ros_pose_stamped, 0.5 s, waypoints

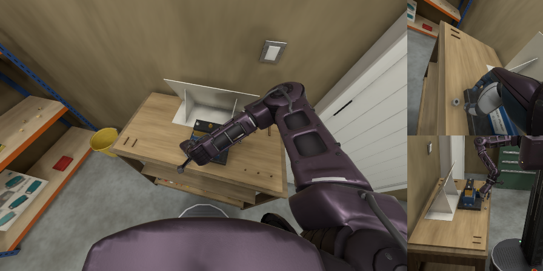R 375 71 96, -1 0 -100, 83 57 -1, 18, tips 13 17 104, 13 57 105, 5 36 61, -9 34 55, -18 33 50. Base. Head 0 57. Camera 121 -1 653, 54 0 -84, 0 -100 0
pose: {position: {x: 0.3751, y: 0.0714, z: 0.0962}, orientation: {x: -0.466, y: -0.885, z: 0.003, w: 0.002}}
gripper: {position: 0.0177}
thumb: {thumb_x: 0.0130, thumb_y: 0.0165, thumb_z: 0.1039}
index: {index_x: 0.0131, index_y: 0.0575, index_z: 0.1050}
middle: {middle_x: 0.0051, middle_y: 0.0362, middle_z: 0.0613}
ring: {ring_x: -0.0085, ring_y: 0.0338, ring_z: 0.0549}
little: {little_x: -0.0180, little_y: 0.0325, little_z: 0.0497}
base: {forward: 0.0000, left: 0.0000, turn_left: 0.000}
head: {pan: 0.001, tilt: 0.998}

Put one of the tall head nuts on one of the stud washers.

pose: {position: {x: 0.3673, y: 0.0743, z: 0.0616}, orientation: {x: -0.444, y: -0.896, z: 0.000, w: 0.000}}
gripper: {position: 0.0172}
thumb: {thumb_x: 0.0130, thumb_y: 0.0190, thumb_z: 0.1042}
index: {index_x: 0.0132, index_y: 0.0600, index_z: 0.1056}
middle: {middle_x: 0.0054, middle_y: 0.0362, middle_z: 0.0621}
ring: {ring_x: -0.0085, ring_y: 0.0340, ring_z: 0.0558}
little: {little_x: -0.0180, little_y: 0.0331, little_z: 0.0503}
base: {forward: 0.0000, left: 0.0001, turn_left: 0.000}
head: {pan: -0.001, tilt: 0.997}
